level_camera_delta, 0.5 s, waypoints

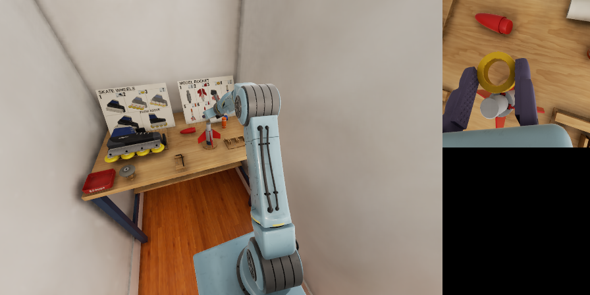R -64 426 761, -55 61 58, 73 0 69, 40. Camera 617, 0 67 74, 100 0 0

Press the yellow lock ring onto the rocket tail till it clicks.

R522508446500490500461
